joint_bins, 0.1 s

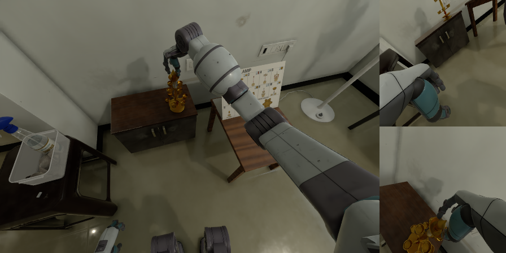R joints 84 13 -37 79 33 -74 7, 918 -2 705, 1 0 -100, 88 47 1, 10, tips 6 37 153, 39 80 154, 9 56 87. L joints -22 15 9 116 21 -23 -4, 200 339 336, -1 0 -100, -100 0 1, 45, tips 21 -25 153, 30 -91 154, 6 -91 154. Torso joints 280. Base. Head -7 58. Camera 246 -8 1214, 52 -6 -85, -12 -99 0

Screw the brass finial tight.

128 128 128 128 128 128 128 0 131 131 128 126 125 127 128 128 128 128 128 128 128 128 128 128 98 128 128 128 128 128 128 128 128 128 128 128 128 128 128 128
